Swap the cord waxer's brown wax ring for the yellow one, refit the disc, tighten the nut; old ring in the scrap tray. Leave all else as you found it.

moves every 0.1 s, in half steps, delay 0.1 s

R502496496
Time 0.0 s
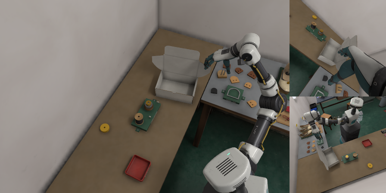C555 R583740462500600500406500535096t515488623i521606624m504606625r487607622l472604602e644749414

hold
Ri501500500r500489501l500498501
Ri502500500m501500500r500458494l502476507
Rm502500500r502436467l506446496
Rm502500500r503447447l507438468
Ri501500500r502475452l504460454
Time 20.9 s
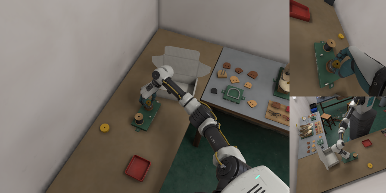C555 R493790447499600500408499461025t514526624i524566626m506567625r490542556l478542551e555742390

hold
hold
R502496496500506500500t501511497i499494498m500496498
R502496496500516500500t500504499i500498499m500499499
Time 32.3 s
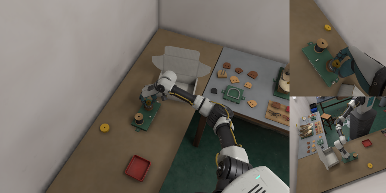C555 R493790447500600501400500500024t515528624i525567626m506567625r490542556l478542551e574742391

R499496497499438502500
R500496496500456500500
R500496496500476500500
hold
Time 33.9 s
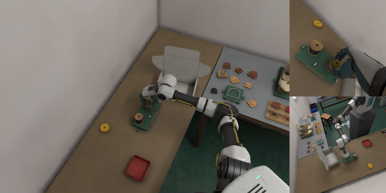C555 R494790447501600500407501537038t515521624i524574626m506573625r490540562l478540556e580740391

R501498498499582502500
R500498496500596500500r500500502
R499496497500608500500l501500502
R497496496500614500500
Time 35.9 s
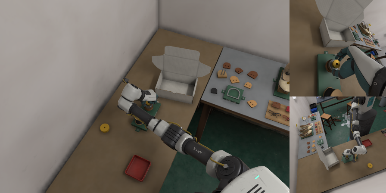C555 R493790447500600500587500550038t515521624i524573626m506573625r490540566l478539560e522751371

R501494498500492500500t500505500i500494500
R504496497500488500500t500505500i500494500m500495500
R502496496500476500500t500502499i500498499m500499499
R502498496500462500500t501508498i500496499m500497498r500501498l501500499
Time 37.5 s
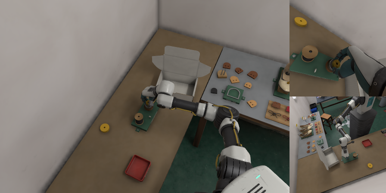C555 R493790446501600501417500555025t515527624i524567626m506567625r490541557l479540552e582743389

R503496499497426501500r500501499l500501499
R503496499499426502500
R503496499499426502500
R503496499500426500500t500512497i499492498r499502499
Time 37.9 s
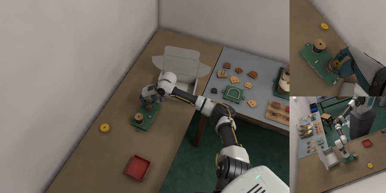C555 R493790447500600500400500510025t515527624i524567626m506567625r490542556l478541551e577741391

R501496498500426500500t500511498
R500496496500442500500t500509498i499493498m500494498
R501496494500460500500
R503496495500480500500t500512497
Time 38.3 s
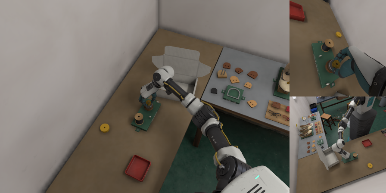C555 R493790447500600500406500467025t515526624i524566625m506566625r490543556l478542551e559743390

Rt500510498i499495499m500496499
hold
hold
R502496496503506499500t500505499i500497499m500498499
R504496497503514499500t500499500i500499500m500499500
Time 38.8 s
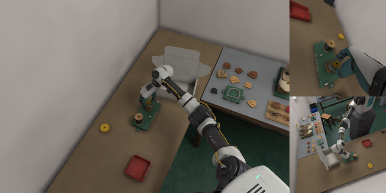C555 R493790447500600499408500462026t515526624i524566625m506566625r490543556l478542551e554742390

R505496498501536498500t500498500i500502500m500502500
R505496498500558500500t500496500i500504500m500504500
R505496498500572500500t500496500i500505500m500505500
R504496497501576503500
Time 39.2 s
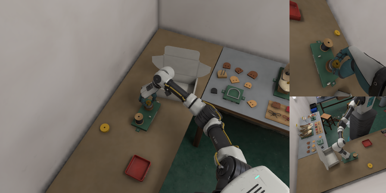C555 R493790447501600500402501482030t515524624i524569626m506569626r490543556l478542551e565743391

R502496496499576502500
R500496496499576502500
R498496495500576500500r500499502l500499501
R500496496500576500500
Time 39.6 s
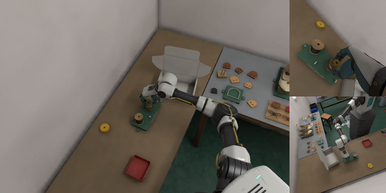C555 R494790447501600500405501532037t514521624i524572626m506572626r490543556l478542551e580740391

R500498496500586500500r500498506l501498505
R501498498500598500500m500501500r500499503l501499503
R499498497500608500500r500498506l501499506
R496496498500612500500r500499505
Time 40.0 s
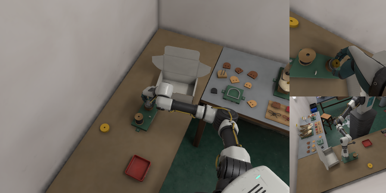C555 R494790447500600500436500577037t514520624i524572626m506572626r490541560l478540554e579748387

R497496496500614500500r500499505
R498498495501616498500r500500502l500500502
R498498495499616497500r500500501
R496498494499616497500
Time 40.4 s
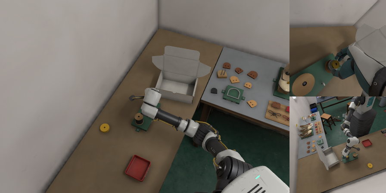C555 R494790447499600500506500600037t514520624i524572626m506573626r490540565l478539559e556764376

R498496495499606497500
R499496493499590497500
R501494494498568499500
R501494494498546499500
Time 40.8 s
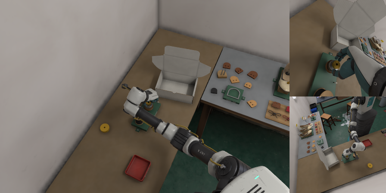C555 R493790447500600501570500572037t514520624i524572626m506573626r490540566l478539559e531759371

R502496496500526500500
hold
hold
hold
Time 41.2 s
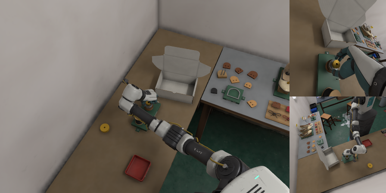C555 R493790447500600500584500554037t514520624i524572626m506573626r490540566l478539559e524753371

R502496496500498500500t501507500i500494500m500494500
R502496496500494500500t501510500
R502496496500492500500t500505500i500494500m500494500
R501496498500488500500t500499500i500498500m500494500
R503496499500478500500t500504499i499496499m500497499
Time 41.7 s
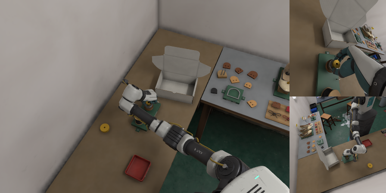C555 R493790447500600500582500557027t515526625i524568626m506568626r490540566l478539559e525754371

R504496497500462500500t501511497i499494498m500496498r500501498l501500498
R504496497500434500500r500500497
R503496499500410500500l501501497
R503496499500392500500t500512497i499494498m500496498r500500497
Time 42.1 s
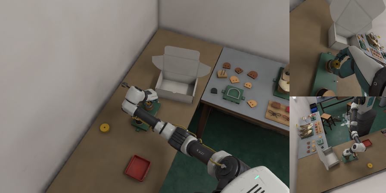C555 R493790447500600500566500575025t516526624i524566625m506566625r490541564l479539558e532759371

R504496500501384503500t500514497i499493499m500495499r500500497l501501498
R504496500501378503500t500515496m500495498l500500498
R504494500500378500500r500500497l500500498
R503496499500380500500t499515496i499493498l500500498
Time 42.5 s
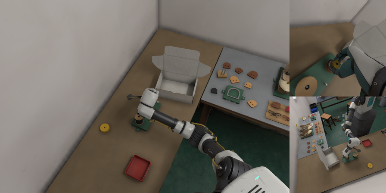C555 R493790447500600500497500600025t517526624i524566626m506565625r490540561l479540555e559763377

R503496499499382502500t498515496r500501497l500501498
R504496497499396502500
R503494499499410502500
R503496499499422502500t498513497i498490498m500494498r500501498l500501498
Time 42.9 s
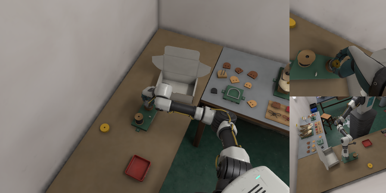C555 R493790446501600500428501569024t516528624i524567626m506566625r490541558l478541553e580746388

R503496499499424502500
R503496499499426502500
R503496499500424500500m500493498r500502499
R503496499500424500500
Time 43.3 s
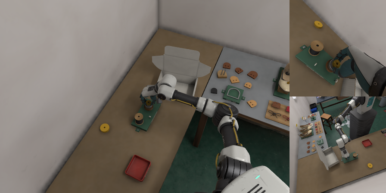C555 R493790447501600500403501525024t515528624i524567626m506567625r490542556l478542551e579740391

R501496498500424500500
R501496498499430502500
R500494496499446502500
R500494496500466500500
